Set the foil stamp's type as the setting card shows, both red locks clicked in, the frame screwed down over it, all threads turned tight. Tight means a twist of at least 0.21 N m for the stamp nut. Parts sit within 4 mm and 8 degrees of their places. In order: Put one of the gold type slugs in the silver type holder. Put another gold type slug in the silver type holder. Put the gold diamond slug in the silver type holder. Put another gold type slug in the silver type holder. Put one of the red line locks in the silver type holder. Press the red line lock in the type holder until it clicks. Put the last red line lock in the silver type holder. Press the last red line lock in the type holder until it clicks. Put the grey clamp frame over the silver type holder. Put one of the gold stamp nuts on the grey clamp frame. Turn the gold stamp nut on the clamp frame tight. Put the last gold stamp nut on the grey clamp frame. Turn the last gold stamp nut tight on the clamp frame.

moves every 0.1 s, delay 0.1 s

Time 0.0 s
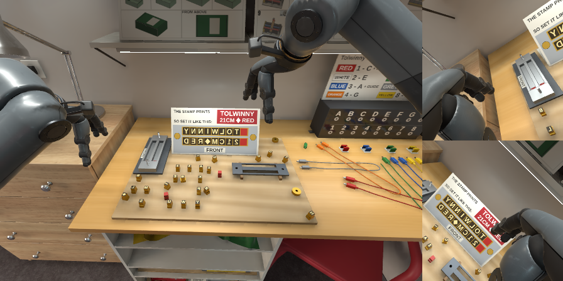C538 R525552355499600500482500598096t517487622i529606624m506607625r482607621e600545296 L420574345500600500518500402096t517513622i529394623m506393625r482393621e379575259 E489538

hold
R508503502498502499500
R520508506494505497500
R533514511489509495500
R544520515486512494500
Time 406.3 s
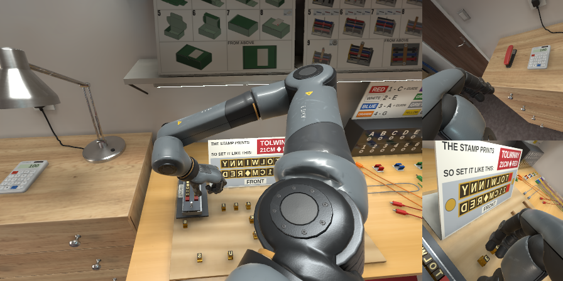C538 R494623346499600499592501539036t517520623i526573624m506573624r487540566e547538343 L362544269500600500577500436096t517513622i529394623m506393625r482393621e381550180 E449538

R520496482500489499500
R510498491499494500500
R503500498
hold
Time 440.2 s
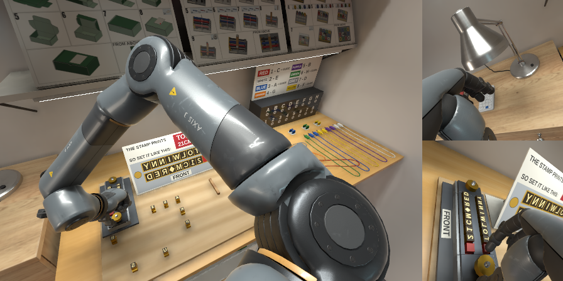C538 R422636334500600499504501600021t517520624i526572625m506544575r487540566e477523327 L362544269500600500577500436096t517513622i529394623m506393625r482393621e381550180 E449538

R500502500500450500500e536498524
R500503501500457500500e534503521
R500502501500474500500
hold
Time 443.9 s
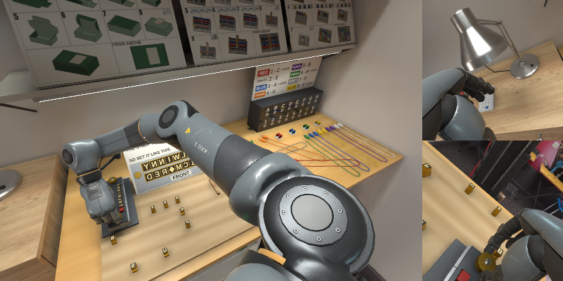C538 R420637333499600501539501408010t516528623i525565625m506545564r487542557e483554337 L362544269500600500577500436096t517513622i529394623m506393625r482393621e381550180 E449538

R501501502500556501500e550488522
R501501501500556501500
R501501501500556501500
R502501501500556501500
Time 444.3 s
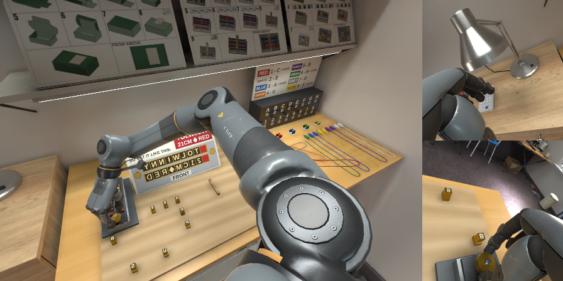C538 R419637335500600501457501410010t516528624i525565625m506545564r487542557e503550346 L362544269500600500577500436096t517513622i529394623m506393625r482393621e381550179 E449538

R502501500500555501500t505513497i499487496r500501499
R502501499500550501500
R501501497501545501500
R501500497501539501500
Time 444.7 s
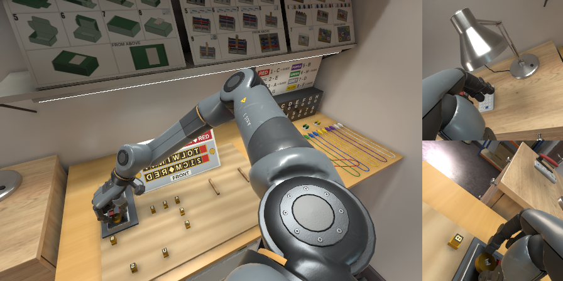C538 R420637336500600500405500469011t516527624i525564625m506545564r486543556e514540347 L362544269500600500577500436096t517513622i529394623m506393625r482393621e381550179 E449538

R501499498500528501500e472459483
R500499499501519500500e485479489
R501500499502516500500
R502500499502516500500i499490496e491492495 L501499499
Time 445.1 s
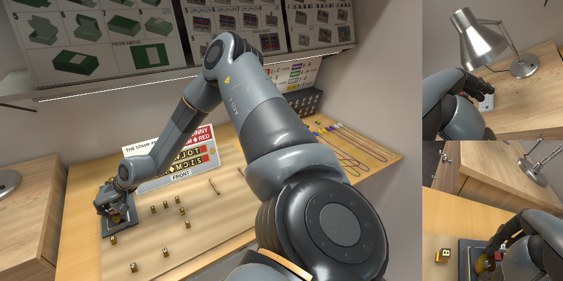C538 R420636336499600500401499514012t516526624i525563625m506545564r486543556e505523342 L362544269500600500577500436096t517513622i529394623m506393625r482393621e381550180 E449538

R502501499501516499500e493496497
R501501499501510499500
R501500499 L499500501
R501500499501500500500 L500500501
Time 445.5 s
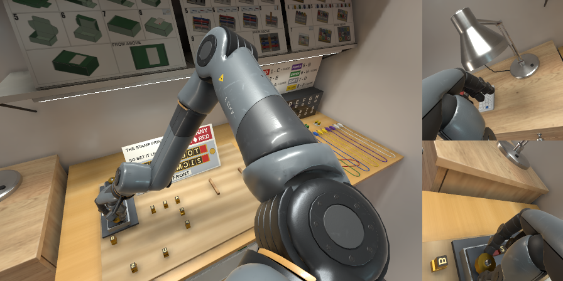C538 R421637336500600501406500535011t517526624i525563624m506545564r486543556e502522340 L362544269500600500577500436096t517513622i529394623m506393625r482393621e381550179 E449538

hold
Rt504512497i499490497
R500500499501499500500t502505499i500496499
R500500499501496500500t500499500i500501500
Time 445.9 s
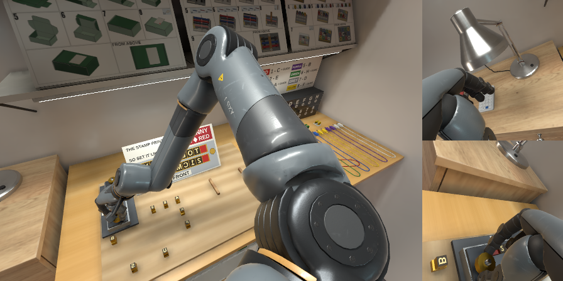C538 R421637336500600501407499536011t517527624i525564624m506545564r486543556e502521340 L362544269500600500577500436096t517513622i529394623m506393625r482393621e381550179 E449538

R499499499500483500500t500499500
R498497499499468500500t500498500i500501500
R498497500500456500500t500498500i500502500
R499497501500448500500t500496500i500504500m500500501r500500501
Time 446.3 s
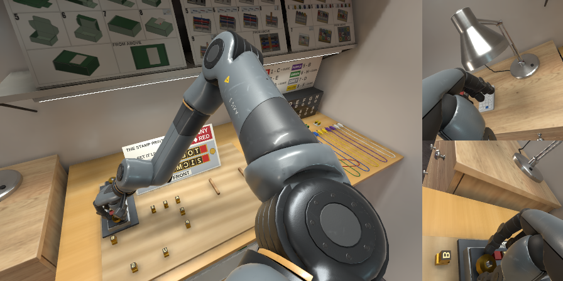C538 R421636335500600502401500511015t517524624i525566625m506545564r486543556e507525343 L362544269500600500577500436096t517513622i529394623m506393625r482393621e381550180 E449538

R499498502500445500500t500496499i501505500m500499505r500499504
R499500501499444500500m500498507r500499505e485526502
R499500499499444499500t500499499m500499507r500499505
R498499498500444500500t500501500i500501500m500500506r500499505
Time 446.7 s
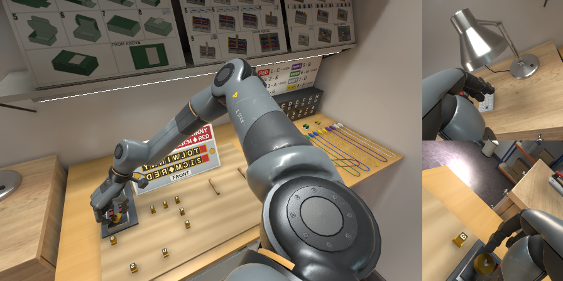C538 R420636335499600502423501436021t517520623i526571625m506544568r487542560e508537346 L362544269500600500577500436096t517513622i529394623m506393625r482393621e381550179 E449538

R499499498500443500500r500499504
R500499498500443499500i500501500m500500503r500499504
R500500497500444499500r500499503
R500500497500444499500m500500501
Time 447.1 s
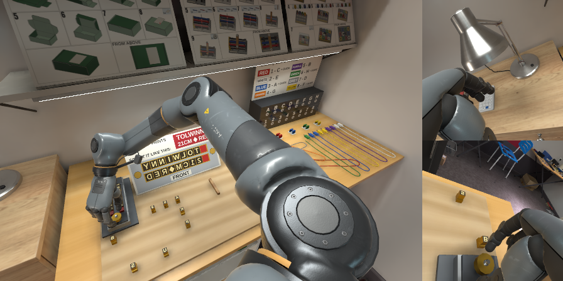C538 R420636334498600501498501400021t517520623i526572625m506543574r487541565e491545341 L362544269500600500577500436096t517513622i529394623m506393625r482393621e381550180 E449538

R500499498501444499500
R501499498501444499500e466498474
R502499498501444499500
R502499499501443499500
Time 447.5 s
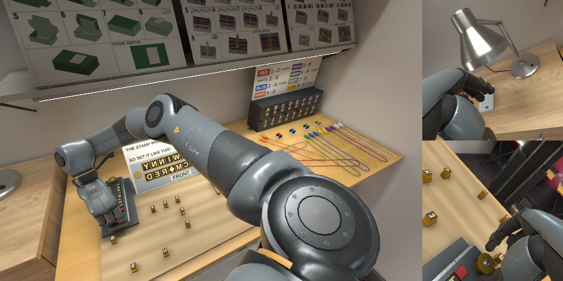C538 R420636333497600499573501432021t517521623i526572625m506543575r487540567e475548331 L362544269500600500577500436096t517513622i529394623m506393625r482393621e381550180 E449538

R502499499501443499500
R502499500501444499500
R502499501501444499500e500477496
R501499501501443499500
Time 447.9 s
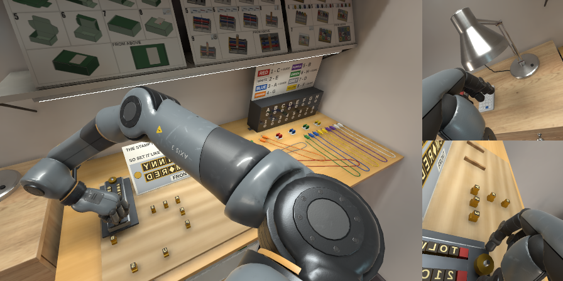C538 R421636332498600499599502510021t517521623i526572625m506543575r487540567e469540324 L362544269500600500577500436096t517513622i529394623m506393625r482393621e381550180 E449538

R501499502500443500500
R501499502500444500500
R501499501501445500500
R501500501500445499500e520477509
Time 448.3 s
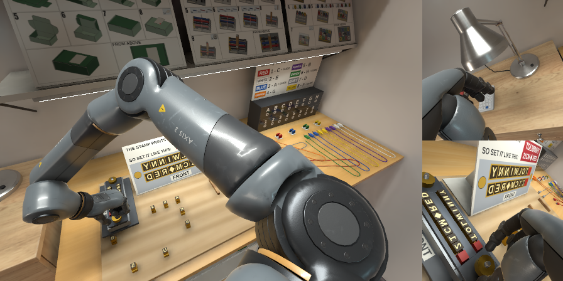C538 R421636333499600498557502582021t517521623i526572625m506543575r487540567e472529325 L362544269500600500577500436096t517513622i529394623m506393625r482393621e381550180 E449538

R501500502500444499500e526483515
R500501502500445500500e532489520
R500502501500449501500e533494520
R500504501500454501500e534501521
